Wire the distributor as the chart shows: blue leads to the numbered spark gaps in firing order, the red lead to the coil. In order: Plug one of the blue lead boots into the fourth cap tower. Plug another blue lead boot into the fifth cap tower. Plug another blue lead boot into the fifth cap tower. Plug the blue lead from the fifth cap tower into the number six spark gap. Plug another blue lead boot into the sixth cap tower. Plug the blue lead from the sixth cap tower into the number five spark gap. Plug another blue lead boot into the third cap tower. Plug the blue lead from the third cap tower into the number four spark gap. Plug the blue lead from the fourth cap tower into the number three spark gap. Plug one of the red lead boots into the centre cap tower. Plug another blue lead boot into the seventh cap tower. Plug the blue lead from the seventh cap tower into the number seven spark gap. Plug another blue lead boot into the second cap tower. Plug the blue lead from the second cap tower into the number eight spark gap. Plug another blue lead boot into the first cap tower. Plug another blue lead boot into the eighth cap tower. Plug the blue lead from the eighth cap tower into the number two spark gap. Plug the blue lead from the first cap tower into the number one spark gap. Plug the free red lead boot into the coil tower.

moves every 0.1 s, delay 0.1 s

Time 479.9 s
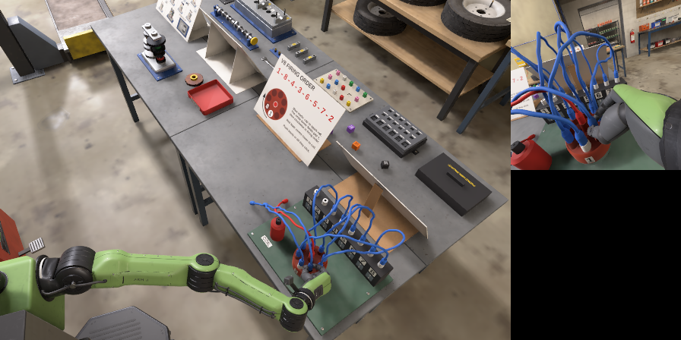C554 R546783358487566574598500518003t516535624i516559625m507545562r490543556e463761345

R500494500t503535482i507463478
R500494501t502528487i506469484m500500499r500501499
Rt501520492i504476490
Rt501517494i503480492
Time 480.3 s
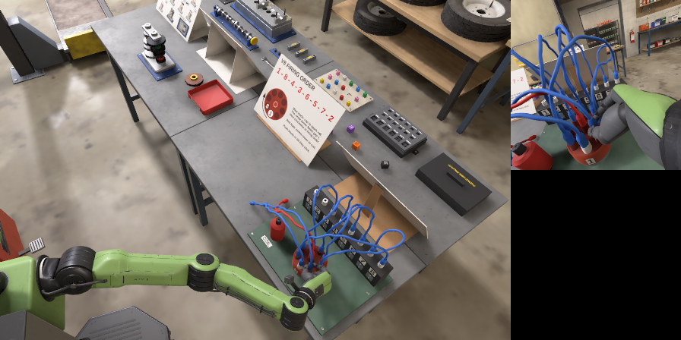C554 R546781358486566574598500518003t515534624i516559625m507545562r490543555e463760346

Rt502518494
Rt503518494m500500501r500500501
hold
hold
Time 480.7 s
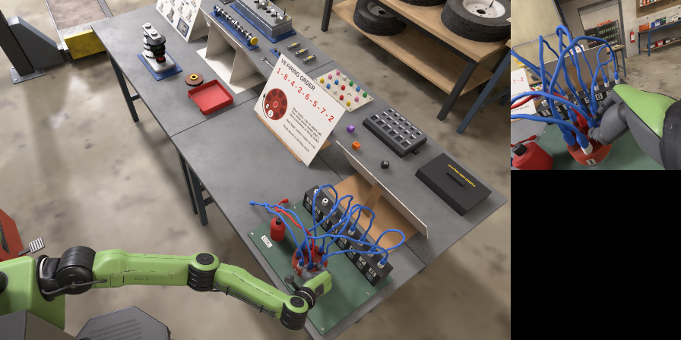C554 R546781358486566574598500518004t514533624i516559625m507545562r490544555e463760346

hold
hold
hold
hold
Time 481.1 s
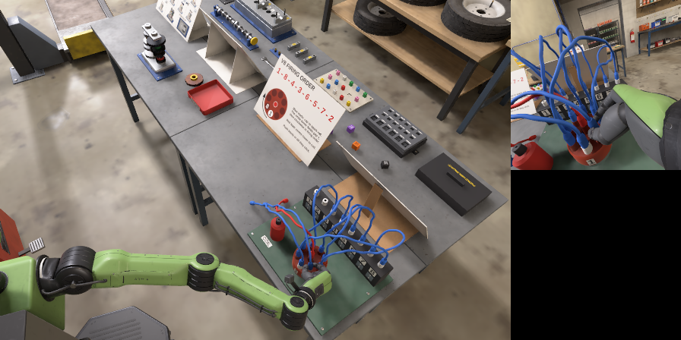C554 R546781358486566574598500518004t514533624i516559625m507545562r490544556e463760346

R499502501
R499504502t504520493i504481492r500499500
R499505501500499500500
R499504500
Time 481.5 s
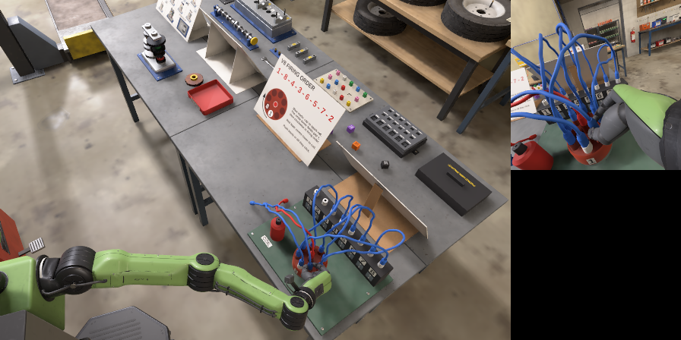C554 R546782358486565574598500519004t514533624i518559625m507545562r490543556e463760346

R500504500
R500503500
R500503500
R500503499t505524491i500478490
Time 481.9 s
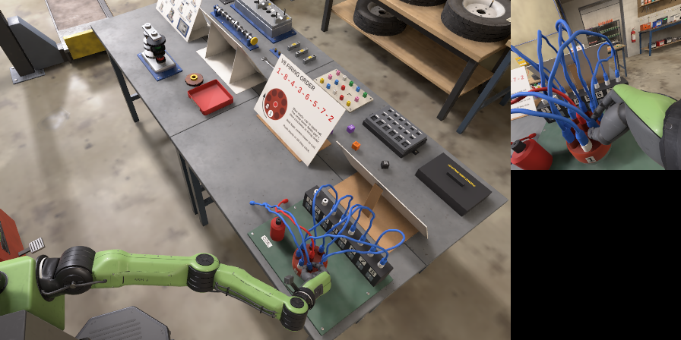C554 R545784358486566574598500519004t514533624i520558625m507545562r490543556e463761345

R501503499500501500500t506528488i501474487
R501503499t506532486i502470485
Rt507535483i505467482
Rt507538480i507464479
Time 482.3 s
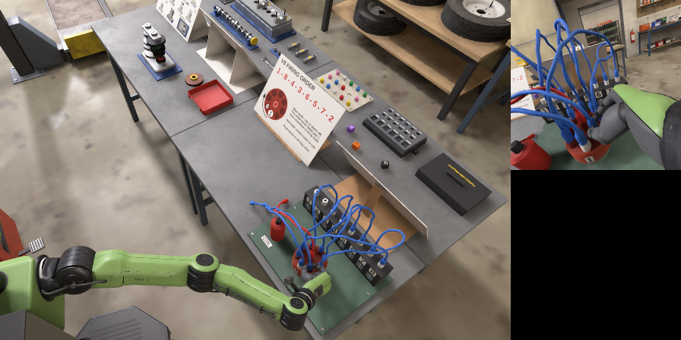C554 R546784358486566574598500518003t516533624i517559625m507545562r490543556e463761345

Rt507540479i508462477
R499502499500500501500
Rt506539479
hold
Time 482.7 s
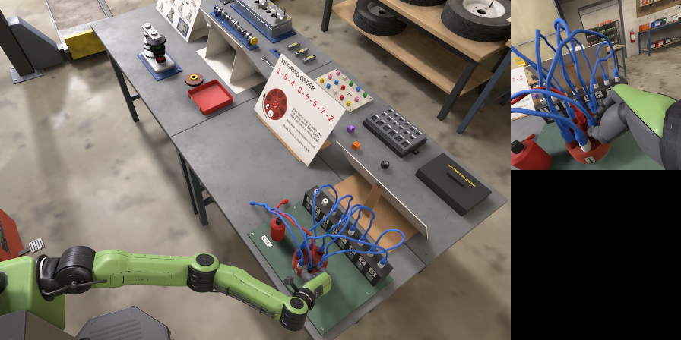C554 R546784358486565574598500518003t516534624i516559625m507545562r490543556e463761345

hold
R499503498
R498503497
R498504497
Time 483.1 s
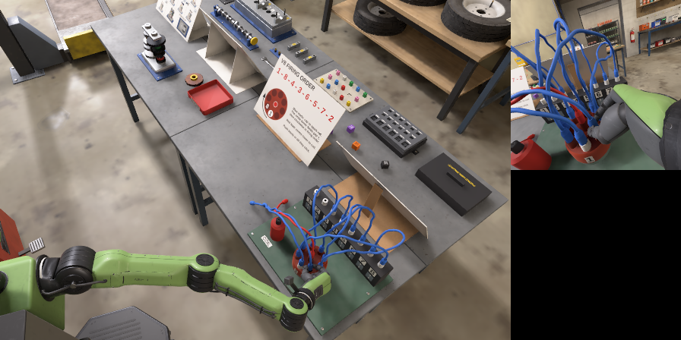C554 R546784358487565574598500518003t516535624i516559625m507545562r490543556e463761345

R498505497
R498506497
R498505498
R498505498
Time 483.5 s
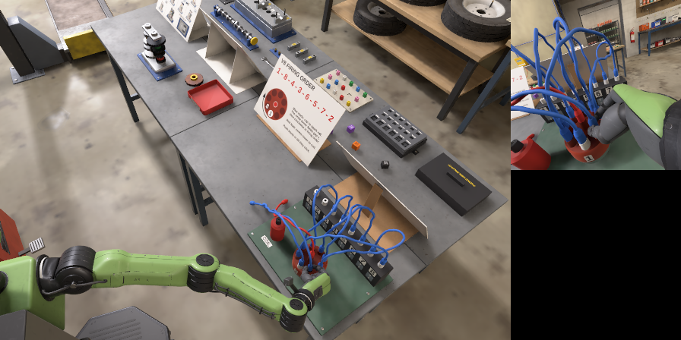C554 R545785358487565575598499518002t516536623i516560625m507545562r490543556e463762345

Rt506536480
hold
hold
hold
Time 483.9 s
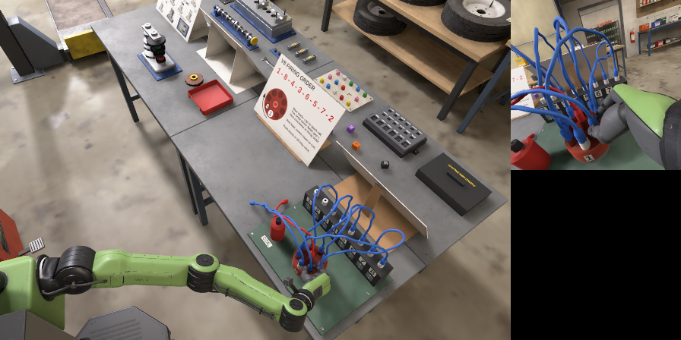C554 R545785358487565575598499518002t516536623i516561625m507545562r490543556e463762345

R498507497
R498509497499499501500
R497511497
R497513497t504536480i508459476
R497514497500499502500
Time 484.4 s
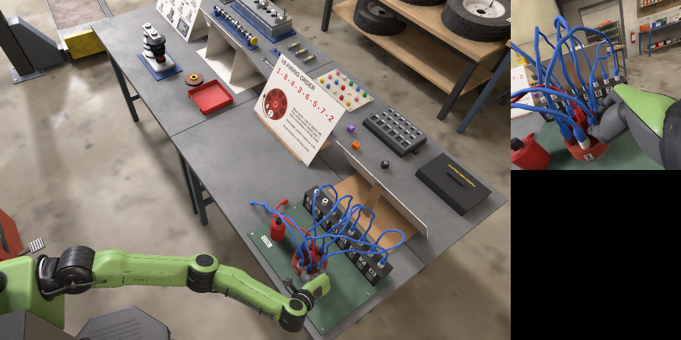C554 R545786358487566574598499519001t517537623i516562626m507545562r490543556e463762345

R497515497
R497512497
R497513497499499502500
hold
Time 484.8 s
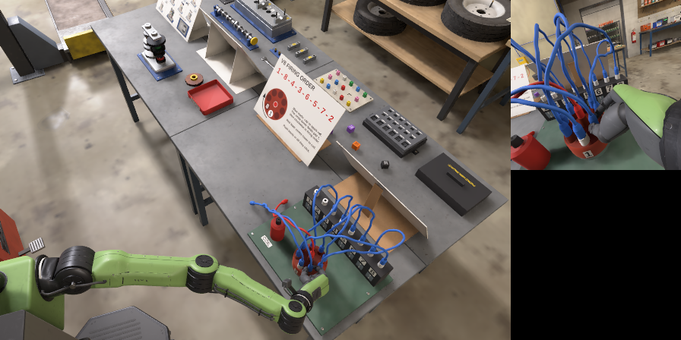C554 R544787358486565575598499519000t517541622i517565626m507545562r490543556e463763345

R498512497499499502500
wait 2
R501506499500500502500t501516493i502474491
R504501500500501501500t500499500i500499500
R505500501t500499500i500502500
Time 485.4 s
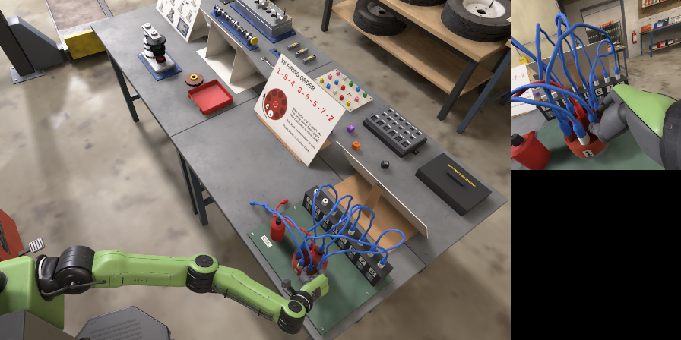C554 R544787358486565574598498520000t517541622i517566626m507545562r490543556e463763345

R504501500500501500500t501500499i501505500
R503500500500501500500t500500499i500507500
R504498498500502500500t500495500i500508500m500499503r500499502
R505487489500505501500t499493500i498509500m500499506r500498506
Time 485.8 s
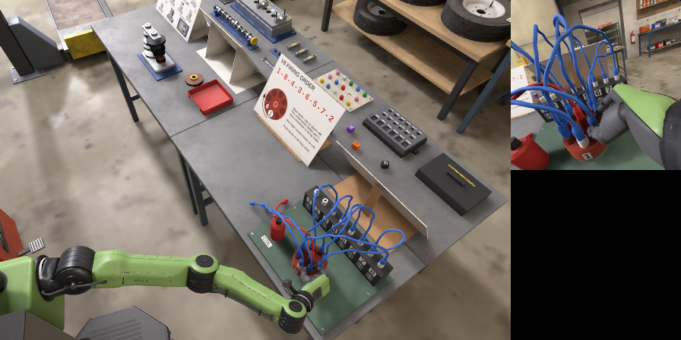C554 R545787358487565575598498518004t517535623i518564625m507545562r490543556e463763345

R505472479499508500500t498492501r500497507
R502454473495508499500t498495501i497506500m499500506r500498506
R497441474490506498500i499497500m499500505r500500504
R492432487486501496500i500494500m500499505r500500503
